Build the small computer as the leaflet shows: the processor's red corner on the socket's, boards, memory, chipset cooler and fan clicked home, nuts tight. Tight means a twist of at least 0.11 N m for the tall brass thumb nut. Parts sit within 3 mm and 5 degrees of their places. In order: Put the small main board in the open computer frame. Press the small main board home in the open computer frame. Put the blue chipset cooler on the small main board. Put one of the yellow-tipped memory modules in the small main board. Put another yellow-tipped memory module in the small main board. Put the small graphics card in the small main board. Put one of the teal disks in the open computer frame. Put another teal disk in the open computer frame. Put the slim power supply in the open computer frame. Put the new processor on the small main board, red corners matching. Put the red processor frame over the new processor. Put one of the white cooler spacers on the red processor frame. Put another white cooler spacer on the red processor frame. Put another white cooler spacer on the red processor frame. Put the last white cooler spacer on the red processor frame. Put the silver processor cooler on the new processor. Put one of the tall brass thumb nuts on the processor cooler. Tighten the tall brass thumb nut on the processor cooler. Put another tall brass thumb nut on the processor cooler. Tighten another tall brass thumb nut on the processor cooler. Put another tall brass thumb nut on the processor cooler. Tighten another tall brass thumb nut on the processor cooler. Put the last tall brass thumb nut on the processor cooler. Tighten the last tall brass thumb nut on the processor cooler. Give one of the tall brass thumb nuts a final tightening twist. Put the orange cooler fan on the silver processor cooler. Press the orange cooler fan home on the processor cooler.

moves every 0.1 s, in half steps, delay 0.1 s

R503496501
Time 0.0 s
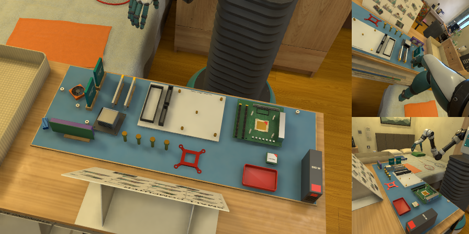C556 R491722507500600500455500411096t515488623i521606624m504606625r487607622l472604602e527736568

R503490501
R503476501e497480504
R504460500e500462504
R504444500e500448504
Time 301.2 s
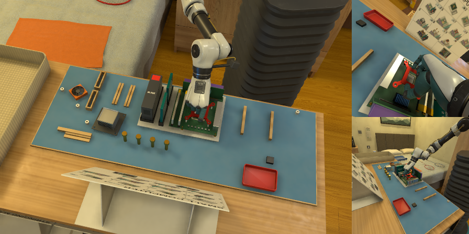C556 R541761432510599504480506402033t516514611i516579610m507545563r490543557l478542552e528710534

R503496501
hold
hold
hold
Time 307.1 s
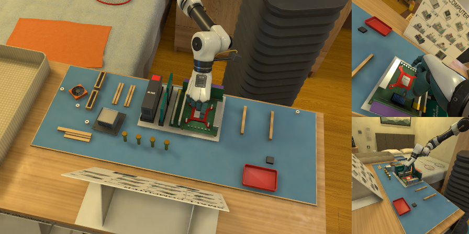C556 R541753432510599503480506402060t515496623i514600624m507544574r490540566l478539560e521702533

Rt502494499
hold
Rt500499500
R497490497t500513502i500492502
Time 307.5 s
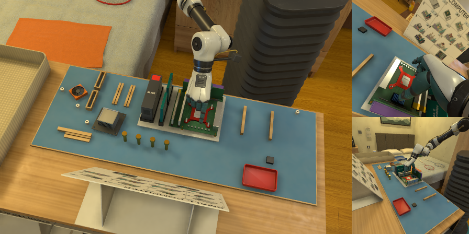C556 R541753432510599503480506402072t516488623i515606624m507544574r490540566l478539560e521702533

R481466491t500518502i500488502
R462448481500502500500t500515501i500486501
R438446469501504502500t500509500i500488500
R419458460501506502500t500510500i500489500
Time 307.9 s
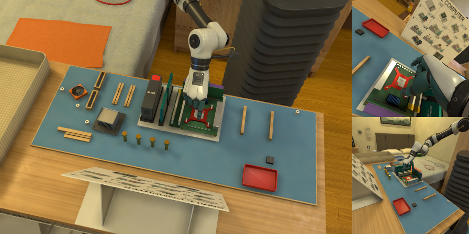C556 R535746429510599503479505402048t516505625i515592626m507544574r490540566l478539560e512686528

R408470456499506503500t500513500i500488500
R404478455499506503500i500488500
R403484460499506503500t500509500i500488500
R402488462499506503500t500508500i500488500
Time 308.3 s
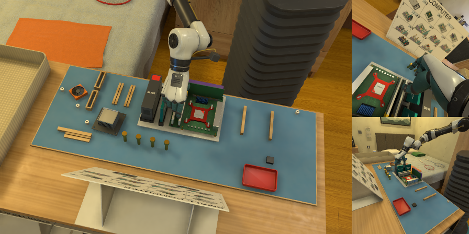C556 R515741420509600503475505403028t516517625i515577626m507544574r490540566l478539560e512683522

R399492466498506505500t500508500i500495500
R400496472498508505500t500504500i500496500
R397502482500508504500t500502499i500496499
R397506491500508504500t500510497i501487497m500500499r500500499l501500499
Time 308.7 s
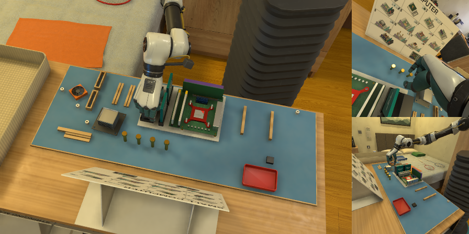C556 R494740413507600502470504405016t516525625i515568626m507544574r490540566l478539560e517690513

R400510509499510507500t499502500i499499500m500500501r500500501l501500500
R404514529499512507500i499503501
R414520553499512507500r500500501
R426526572499512507500
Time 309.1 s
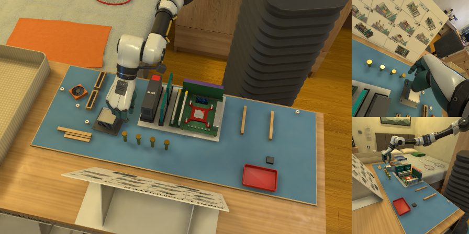C556 R473743415505600501463503407012t515528625i515565625m507544574r490540566l479539560e518689509

R442532585500510506500t500499500i500501500
R457534585500510506500
R474532569500508504500
R486530549
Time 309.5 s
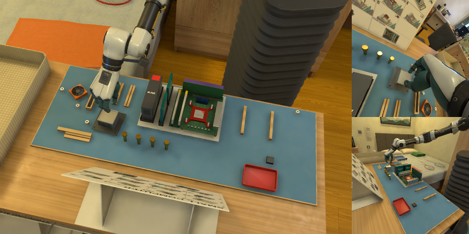C556 R461751431501600501457501410013t515527625i515567625m507544575r490540566l479539560e511681521

R495520526
R502512510
hold
hold
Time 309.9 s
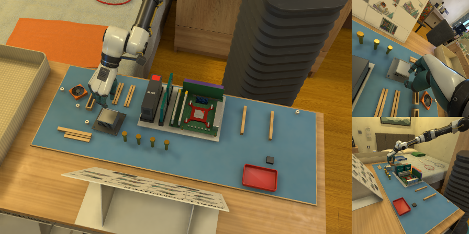C556 R459755435500600500456500410013t515527625i515567625m507544575r490540566l479539560e511682523

hold
hold
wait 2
R506494504
hold
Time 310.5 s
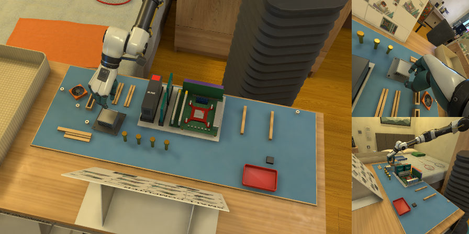C556 R459755435500600500456501410013t515527625i515567625m507544575r490540566l479539560e511681523

R506492504
hold
hold
R503496503
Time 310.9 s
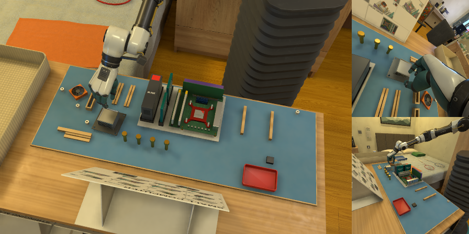C556 R460755436500600500456501410013t515527625i515567625m507544575r490540566l479539560e510681523

B499499500
B497495500
B494490500
B490486499
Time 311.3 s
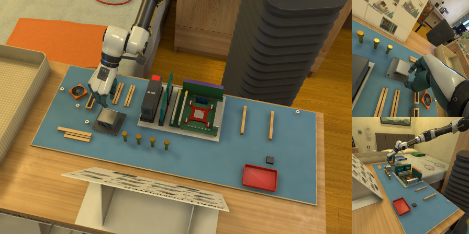C556 R458755436500600501456501410013t515527625i515567625m507544575r490540566l479539560e508681524

B487482499
B485477499
B483474499
B481472499
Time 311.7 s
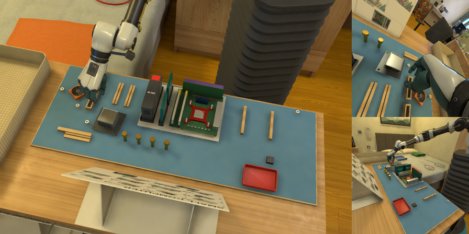C556 R447755442500600500455501410013t515527625i515567625m507544575r490540566l479539560e498681529

B479470499
B479469499
B479469499
B479469499
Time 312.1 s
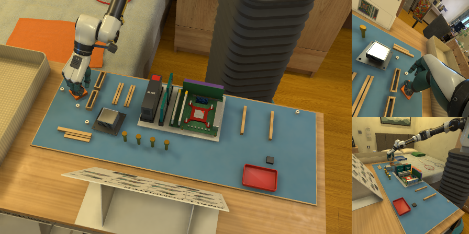C556 R432755450500600500455501411013t515527625i515567625m507544575r490540566l479539560e484681537

B479470499
B481472499
B483475499
B486478499
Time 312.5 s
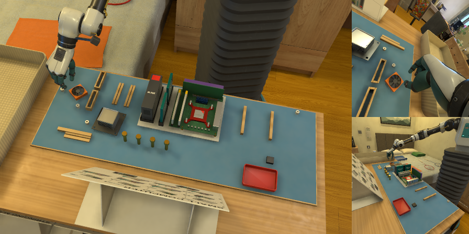C556 R418755457501600500455501411013t515527625i515567625m507544575r490540566l479539560e470680544

B488482500
B491486500
B494491500
hold
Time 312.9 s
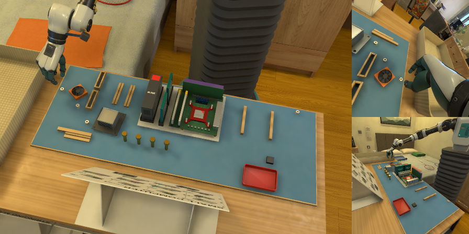C556 R411755460501600500455501411013t515527625i515567625m507544575r490540566l479539560e464680547

hold
hold
hold
R502496504500502500500
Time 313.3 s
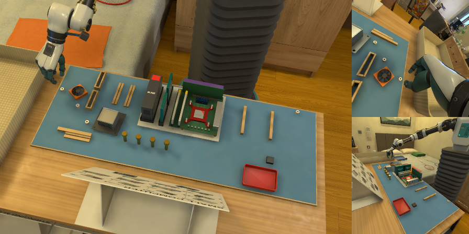C556 R412755460500600500455501411013t515527625i515567625m507544575r490540566l479539560e464680547

hold
hold
R505496502
hold
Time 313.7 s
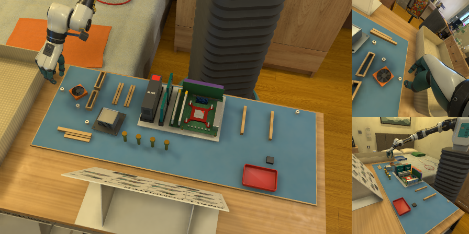C556 R412755460501600500454501411013t515527625i515567625m507544575r490540566l479539560e464681547

hold
hold
R504514500
R506530498498498501500
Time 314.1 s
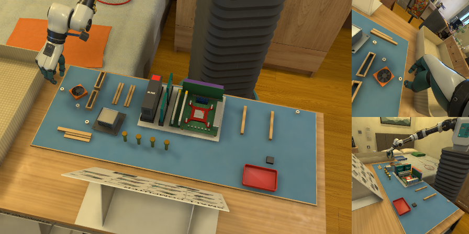C556 R412756460500600500454501411013t515527625i515567625m507544575r490540566l479539560e464682547

R507532497
R506520500
R505512502501500502500
R505506502
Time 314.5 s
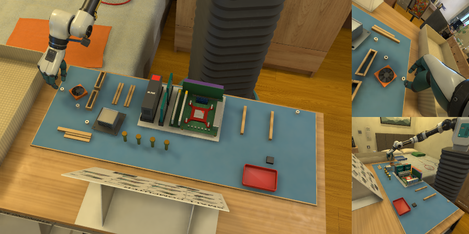C556 R412762459500600500455500411013t515527625i515567625m507544575r490540566l479539560e468689544

hold
hold
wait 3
R503512503
R503528503
